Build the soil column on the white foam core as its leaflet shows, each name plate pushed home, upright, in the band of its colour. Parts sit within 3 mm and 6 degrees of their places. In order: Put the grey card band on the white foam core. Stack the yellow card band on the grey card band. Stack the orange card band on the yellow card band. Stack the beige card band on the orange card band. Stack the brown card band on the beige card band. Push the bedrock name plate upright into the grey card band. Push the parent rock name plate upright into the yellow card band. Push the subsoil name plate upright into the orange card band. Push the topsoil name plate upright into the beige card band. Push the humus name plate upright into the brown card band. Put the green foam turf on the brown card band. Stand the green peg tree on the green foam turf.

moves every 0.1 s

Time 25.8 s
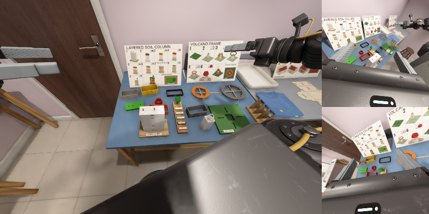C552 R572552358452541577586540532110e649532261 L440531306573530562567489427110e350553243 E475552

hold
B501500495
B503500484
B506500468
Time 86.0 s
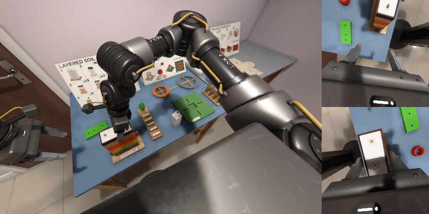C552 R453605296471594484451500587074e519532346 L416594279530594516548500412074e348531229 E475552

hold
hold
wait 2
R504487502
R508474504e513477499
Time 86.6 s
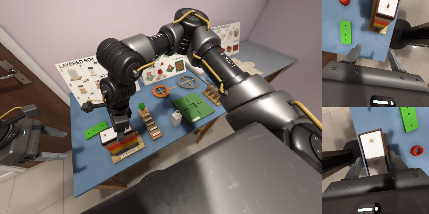C552 R454602297471594484451500587074e520530346 L416594279530594516548500412074e348531229 E475552

R510467506
R510470505
R506480503
hold
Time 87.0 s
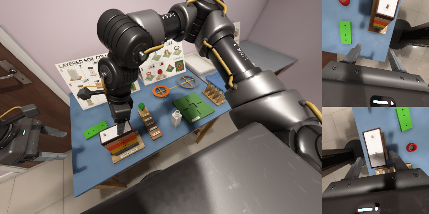C552 R457591299471594484451500587074e526521346 L416593279530594516548500412074e348531229 E475552

hold
hold
hold
R501499500 L501499500
R500495500e500495500 L500495500e500493500
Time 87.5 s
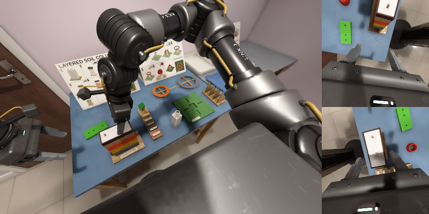C552 R457591299471594484451500587074e526521346 L416593279530594516548500412074e348531230 E475552

R500490500e500490500 L500490500e500488500
R500485500e500485500 L500485500e500484500
R501482500e500482500 L501482499e500481500
R500477500e500477500 L500477500e500477500
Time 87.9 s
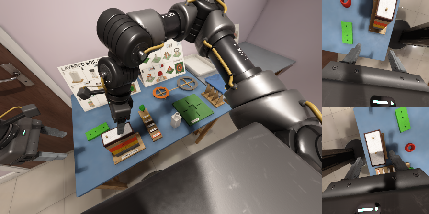C552 R457591299471594484451500587074e526521346 L416593279530594516548500412074e348530229 E475552

R500473500e501474499 L500473500e500474500
R500471500e501473499 L500471500e501473499
R500474500e501475499 L500474500e501475500
R500476500e500477500 L500476500e500477500
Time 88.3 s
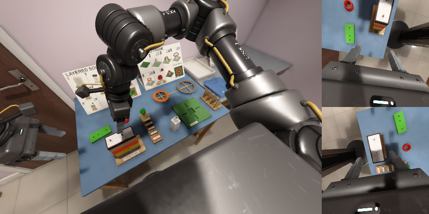C552 R457590299471594484451500587074e526519346 L416592279530594516548500412074e348528229 E475552

R500477500e500477500 L501477500e500477501
R500476500e500476500 L500476500e500476500
R501477500e500476500 L500476500e500477500
R501476500e500477500 L500476500e500477500
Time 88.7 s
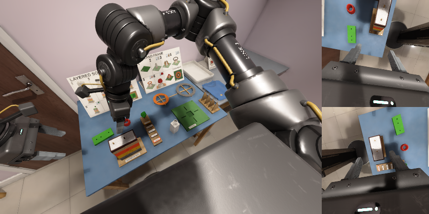C552 R457590299471594484451500587074e526518346 L416592279530594516548500412074e348528229 E475552

R500478500e500478500 L501478500e500478501
R500478500e500478500 L500478500e500477500
R500478500e500477500 L500478500e500477500
R500477500e500477500 L500477500e500477500
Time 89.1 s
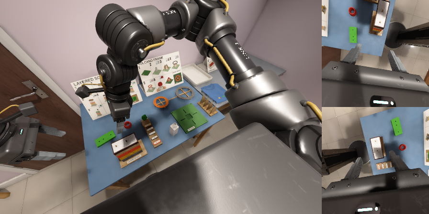C552 R457590299471594484451500587074e526520346 L416592279530594516548500412074e348529229 E475552

R500477500e500477500 L501477499e500477501
R500476499e500477500 L500477499e500477500
R500476499e500476500 L500476500e500476500
R501477500e500477500 L500477500e500477500
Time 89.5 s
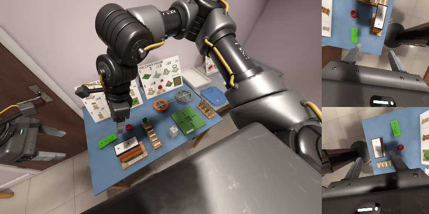C552 R457590299471594484451500587074e526520346 L416592279530594516548500412074e348530229 E475552

R500477500e500477500 L500476500e500476501
R500477500e500477500 L500477500e500477501
R500477500e500477500 L500477500e500477501
R501479500e500478501 L501479500e500478501
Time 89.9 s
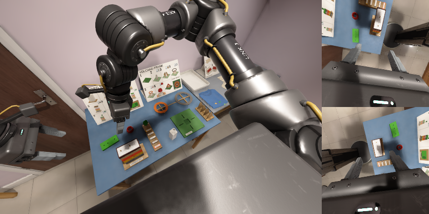C552 R457590299471594484451500587074e526520346 L416592279530594516548500412074e348530229 E475552

R501483500e499482501 L501483500e500480501
R500489500e499488501 L500489500e500488500
R500494500 L500494500e500494500
hold
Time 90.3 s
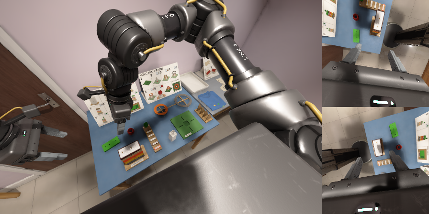C552 R457592299471594484451500587074e526521346 L416594279530594516548500412074e348531229 E475552

hold
hold
hold
B500500505
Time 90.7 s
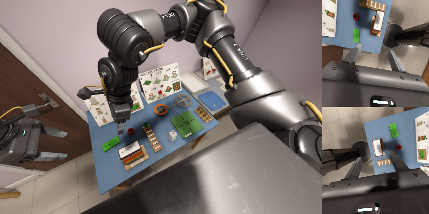C552 R457591299471594484451500587074e526521346 L416593279530594516548500412074e348531229 E475552

B500500517
B500500533
R498500498 L498500498 B500500547
L497500497 B500500559
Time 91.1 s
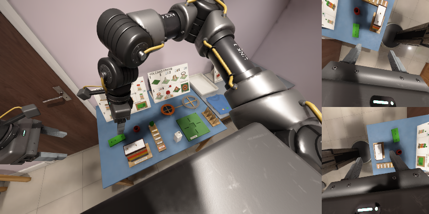C552 R457591298471594483451500587074e529521345 L416593279529594516548500412074e348531232 E475552

B500500567
B500500569
R500499500 B500500567
B500500562
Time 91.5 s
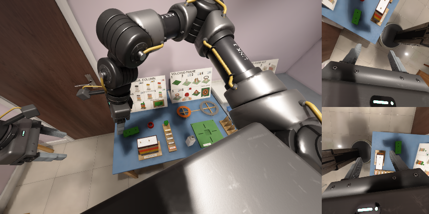C552 R457591299471594484451500587074e529521346 L416594279530594516548500412074e348531233 E475552

B500500551
B500500538
B500500523
R502500501 B498500508
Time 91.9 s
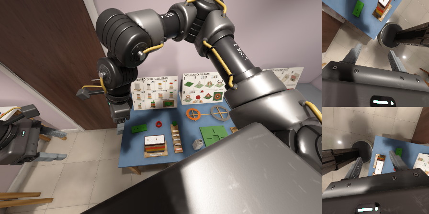C552 R457591299472594484451500587074e527521346 L416594279530594516548500412074e348531230 E475552

R503500501 L502500502 B491500500
B480500499
B468500499
B457500500
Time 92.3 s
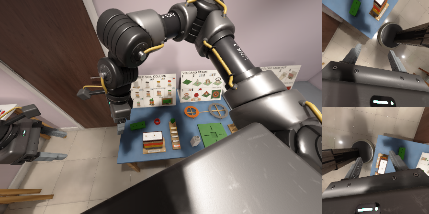C552 R457592298472594483451501587074e525521346 L416594279530594516548499412074e347531229 E475552

L502497493 B448500500
B441500501
B438500500
B436500500
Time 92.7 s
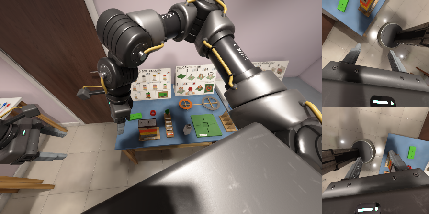C552 R457591299471594484451500587074e524521350 L416593279530594516548500412074e347531233 E475552

L501500501 B437500500
B440500501
B445500501
B453500500
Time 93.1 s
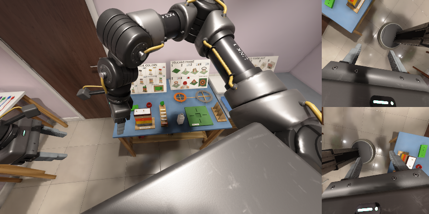C552 R457591299471594484451500587074e524521349 L416593279529594517548500412074e346531233 E475552

B462500500
B473500500
B484500500
B495500498
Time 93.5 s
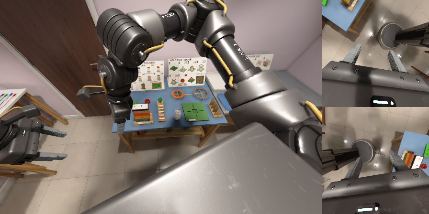C552 R457591299471594484451500587074e525521347 L416593279529594517548500412074e347531230 E475552

B500500493
B501500484
B501500474
R503499500 B500500466
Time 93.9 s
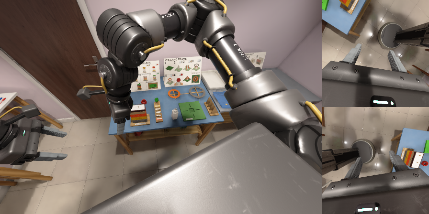C552 R457591299472594484451500587074e525521346 L416594279530594516548500412074e349531227 E475552

L503499500 B500500458
B500500451
B500500445
B500500438
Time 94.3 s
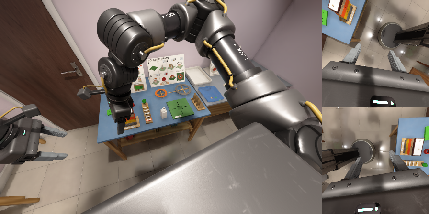C552 R457591299471594484451500587074e526521346 L416593279530594516548500412074e348531230 E475552

B500500432
R502500500 L502499500 B500500428
L503499500 B500500425
B500500421
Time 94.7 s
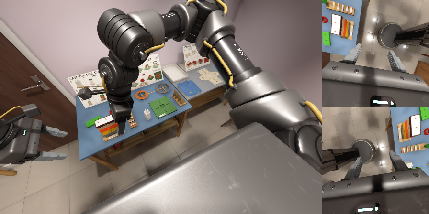C552 R457591299471594484451500587074e523521347 L416593279530594516548500412074e348531225 E475552

B500500420
B500500418
L500500500 B500500418
B500500420
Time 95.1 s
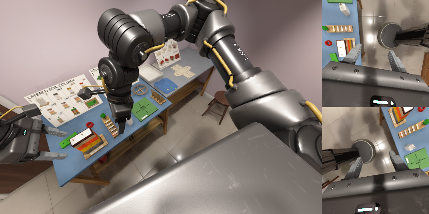C552 R457591299471594484451500587074e523521347 L417594280530594516548500412074e348531225 E475552

B500500421
B500500425
B500500429
B500500434
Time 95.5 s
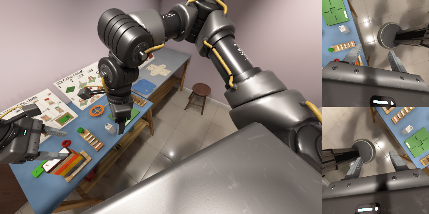C552 R457591299471594484451500587074e523521346 L416593280530594516548500412074e348531226 E475552

B500500438
B500500445
L500500499 B500500453
B500500461
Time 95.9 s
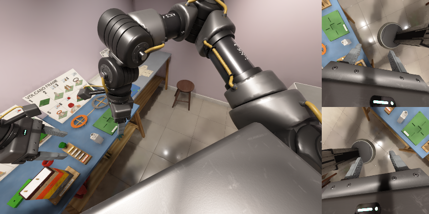C552 R457591299471594484451500587074e526521346 L416593279530594516548500412074e348531230 E475552

B500500468
B500500477
R499500499 L499500498 B500500486
R498500499 L498500498 B500500494
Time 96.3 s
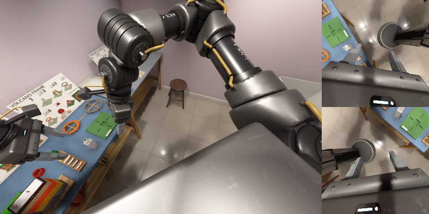C552 R457591299471594484451500587074e526521346 L416594279530594516548500412074e348531229 E475552

hold
hold
hold
hold
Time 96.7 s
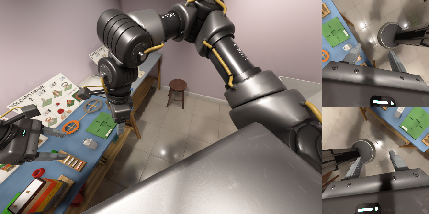C552 R457591299471594484451500587074e526521346 L416594279530594516548500412074e348531229 E475552

hold
L500496506502497497497
L500491513505493494500
L499486519507489491500
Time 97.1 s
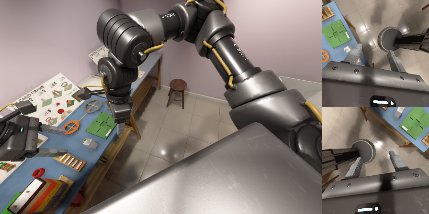C552 R457591299471594484451500587074e526521346 L416592282532592520552501415071e347532227 E475552

L498484521508487489497
L498483524509486488500
L498484524509486488497
L496484524509486488500
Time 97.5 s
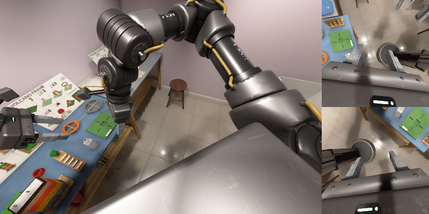C552 R457591299471594484451500587074e526521346 L415585292542582540569500428065e345536220 E475552

L494485524508486488497
L493486523508486488500
L492486523508485487500
L490486522508485487500
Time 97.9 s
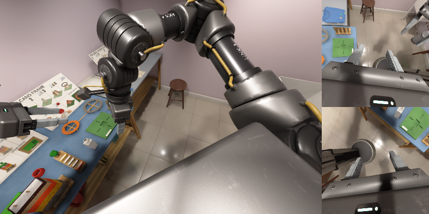C552 R457591299471594484451500587074e526521346 L412579302545568557582493443062e344541214 E475552

L489487522508486488500
L488488522508486488500
L487489521507485487497e500508490
L486490520507485487500e499508489
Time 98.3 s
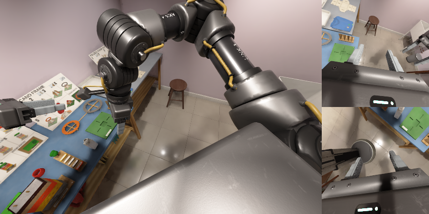C552 R457591299471594484451500587074e526521346 L408574310543556571589484458062e343545210 E475552

L484491520507485488500e499508491
L484492520507485488500
L483492519506485487500
L482494518506486487500
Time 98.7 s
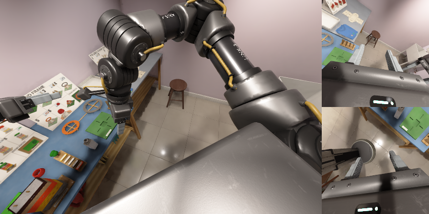C552 R457592299471594484451500587074e526521346 L400571319534540585592469477059e343549207 E475552

L480495517506486487500
L480496517506485487500
L480496516506485487500
L479497515505485487500
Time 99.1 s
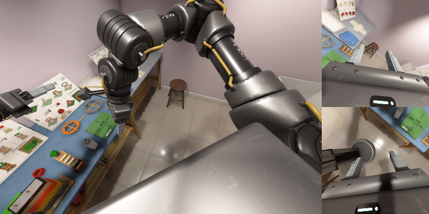C552 R457592299471594484451500587074e526521346 L391569326522528594588453493059e343553207 E475552

L478499514505485488500
L478500514505485487500
L477502513505485487500
L477502512505485487500
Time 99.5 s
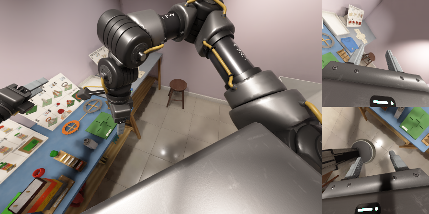C552 R457592299471594484451500587074e526521346 L383569331508520598579439506059e343557208 E475552

L477504511504485487500
L477505510504486487500
L477505509504486488500
L486503505503491492500e501504506
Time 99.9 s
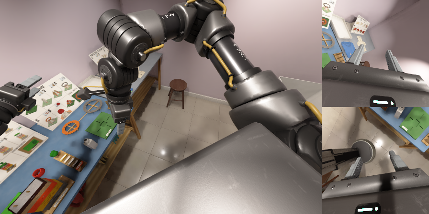C552 R457592299471594484451500587074e526521346 L373571335491514599565425517059e344562211 E475552

hold
hold
hold
hold
L500500500
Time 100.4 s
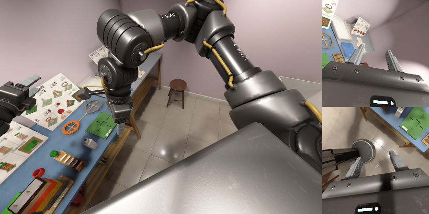C552 R457591299471594484451500587074e526521346 L372571336488513598562423518059e344561212 E475552

L498501501500499499500
L490504503501494495500
L482506505503489490500
L478509506503486487500
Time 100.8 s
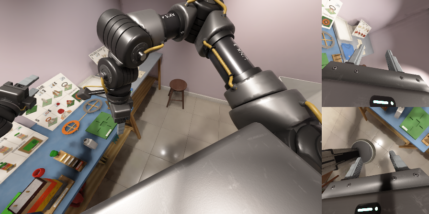C552 R457591299471594484451500587074e526521346 L368573337481513597554419521059e344563213 E475552

L477510506503485487500
L477512505503485486500
L477513503503485486500
L478513502503485487500
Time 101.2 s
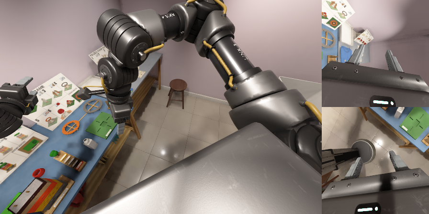C552 R457592299471594484451500587074e526521346 L358577339464514592532409526059e345567218 E475552

L478514501503485487500
L479515501503485487500
L479517500503485487500
L481518499503485486500
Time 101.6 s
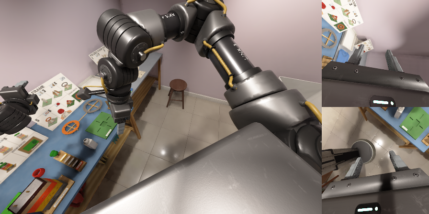C552 R457592299471594484451500587074e526521346 L349584339448518584509404527059e346571222 E475552

L481519497502485486500e504509510
L481519497502485486500e504510510
L482520496502485486500e506516510
L484521495502485487500e509523510
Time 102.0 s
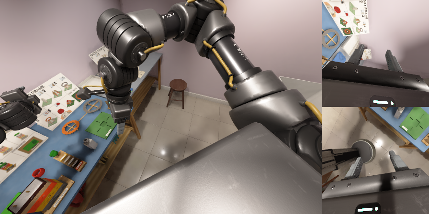C552 R457591299471594484451500587074e526521346 L342592338436528572484404522059e348576226 E475552

L485522494502485487500
L486523494502485486500
L486523493502485486500
L487524492502485487500
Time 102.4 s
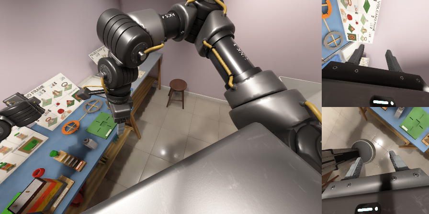C552 R457591299471594484451500587074e526521346 L335601336429539559461409514059e354589230 E475552

L488525491502485487500
L489526490501485486500
L491526489501485486500
L492527488501485487500
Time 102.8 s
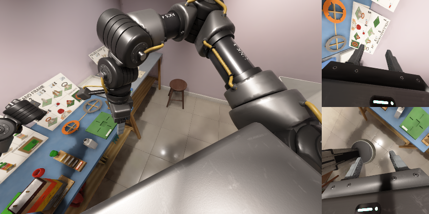C552 R457591299471594484451500587074e526521346 L331612332427552544442418502059e363602234 E475552

L493527488501485487500
L494527487501485487500
L495528487501485487500
L496527486501485487500
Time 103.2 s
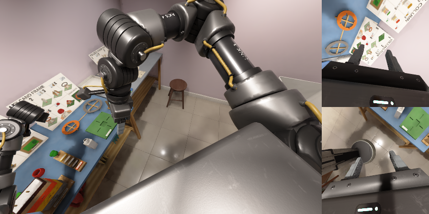C552 R457591299471594484451500587074e526521346 L328622327430564532430429489059e371611238 E475552

L498528486501484487500
L499528485501484487500
L499530485501485487500
L500530484501485487500
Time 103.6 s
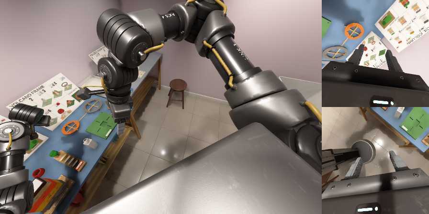C552 R457591299471594484451500587074e526521346 L327636320439578517422446469059e378616240 E475552

L502530483501485487500
L503531482500485487500
L504530483500485487500
L505530483500485487500
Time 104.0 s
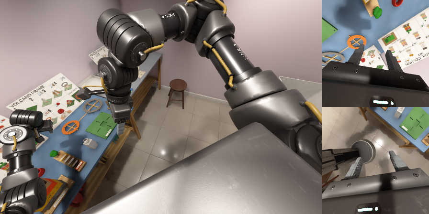C552 R457591299471594484451500587074e526521346 L328648313453588506421461452059e383620242 E475552

L506531482500484487500
L507532481500484487500
L508531481500485487500
L509531480500485487500
